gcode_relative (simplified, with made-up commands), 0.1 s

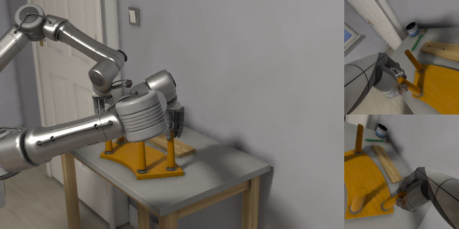R 663 -168 146, -1 0 -100, 83 55 0, 13, tips 17 39 133, 25 67 135, 7 69 135, -11 64 132. L 565 87 146, 0 0 -100, -35 -94 0, 12, tips 16 -37 134, 25 -66 135, 7 -66 136, -11 -61 132. Base. Camera -197 -1369 745, 55 76 -34, 81 -59 -2

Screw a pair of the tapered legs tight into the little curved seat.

T1 G91 G1 X-0.1 Y0.9 Z-0.1 A-0.2 B0.2 C-10.8 S0.0
T1 M100 (thumb) 0.0 1.1 0.0
T2 G91 G1 X-0.4 Y0.2 Z-0.1 A0.1 B0.1 C-10.9 S0.0
